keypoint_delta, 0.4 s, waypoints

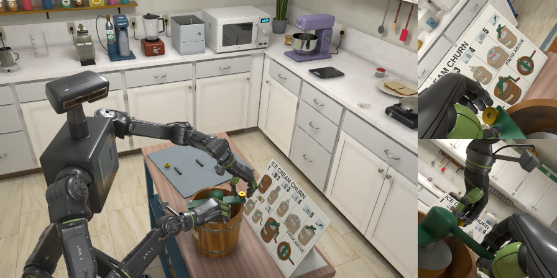R 58 907 929, 60 71 37, 61 -71 37, 7, tips 15 35 124, 21 60 125, 4 55 126, -12 52 122, -28 54 110. L 139 911 1042, -1 100 0, -100 -1 7, 33, tips 15 -23 124, 21 -70 125, 4 -71 125, -13 -71 122, -27 -73 110. Base. Camera 1946, 1 54 84, 100 -1 0

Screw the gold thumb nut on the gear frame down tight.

R500500501504495502495506497t501517494i500490497m500495497r500500500l500501500 L515501508495499496504499505t500500500i500500500m500499500r500501500l499500500 B500500500
